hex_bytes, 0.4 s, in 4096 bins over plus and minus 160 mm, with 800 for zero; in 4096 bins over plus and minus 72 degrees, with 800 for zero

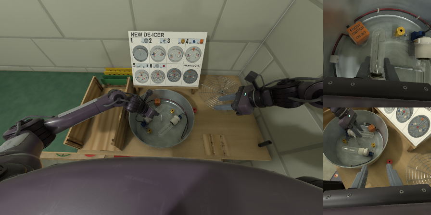R 250 436 281, -55 76 34, 53 0 85, 43. L -40 642 349, 45 86 25, 68 -15 -71, 30. Base. Camera 686, 0 86 51, 100 0 0

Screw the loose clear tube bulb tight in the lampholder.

8008008008008008009CA8047F77F670880176BBF9800800800
